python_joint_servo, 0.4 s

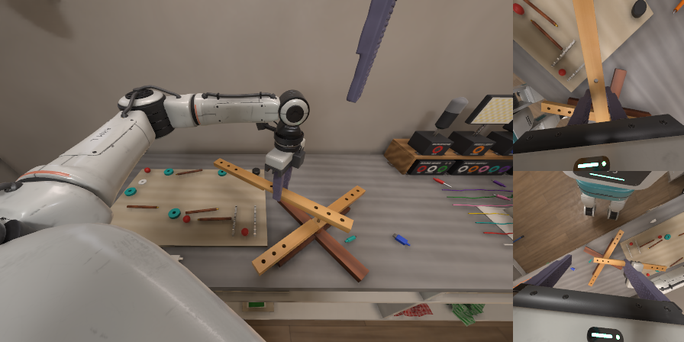R joints 149 1 -110 62 150 -105 58, 373 8 474, 0 0 -100, 0 100 0, 128. L joints 93 42 -90 97 93 -92 -34, 477 200 136, -1 0 -100, 100 1 -1, 33. Torso joints 348. Base. Head 36 40. Camera 139 49 527, 62 44 -64, 58 -81 0
right.servo_j([2.605, 0.023, -1.914, 1.083, 2.610, -1.841, 1.019])
right.gripper.move(0.128)
left.servo_j([1.626, 0.734, -1.575, 1.701, 1.622, -1.607, -0.594])
left.gripper.move(0.033)
torso.move(0.348)
base.move(0.000, 0.000, 0.000)
head.move(0.620, 0.700)

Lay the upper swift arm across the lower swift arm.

right.servo_j([2.605, 0.026, -1.914, 1.088, 2.610, -1.838, 1.020])
left.servo_j([1.612, 0.460, -1.582, 1.564, 1.615, -1.584, -0.673])
left.gripper.move(0.000)
